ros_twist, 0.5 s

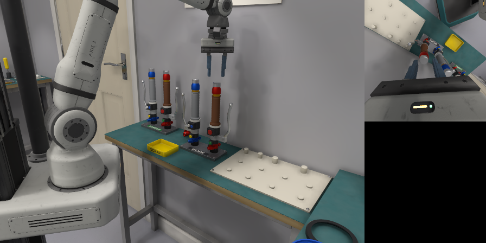R 533 207 324, -1 0 -100, -96 27 1, 38. Camera 223 -719 499, 18 92 -35, 98 -20 0

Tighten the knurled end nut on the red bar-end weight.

twist: {linear: {x: -0.039, y: -0.028, z: 0.081}, angular: {x: 0.00, y: 0.00, z: 0.00}}
gripper: {position: 0.038}
